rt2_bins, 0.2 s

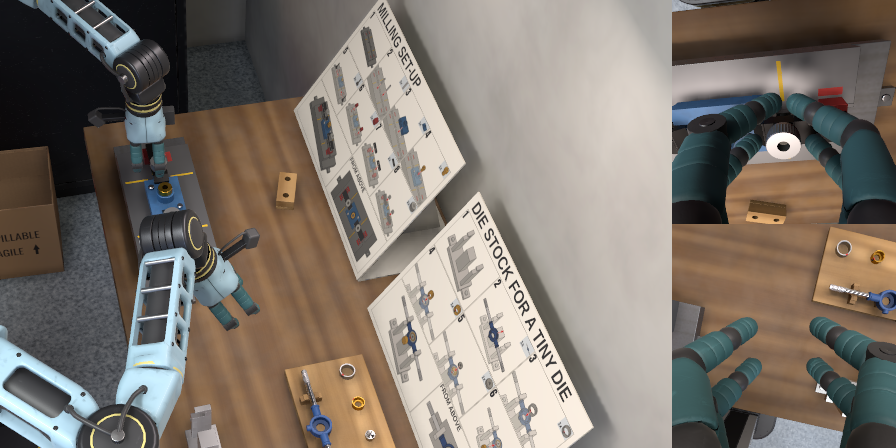R 463 -139 1036, 42 10 -90, 24 -97 1, 38, tips 19 -27 131, 19 27 131, -19 27 131, -19 -27 131. L 400 251 944, 0 0 -100, 11 99 0, 3, tips 19 9 131, 19 -9 132, -19 -26 131, -19 26 131. Base. Camera 224 -1083 2387, 24 60 -76, 96 -28 8

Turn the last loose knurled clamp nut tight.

0 128 128 128 128 128 128 168 128 128 128 128 128 128 128 128 128 128 128 128 128 124 128 129 127 174 249 128 128 128 128 128 128 128 128 128 128 128 128 128 128 128
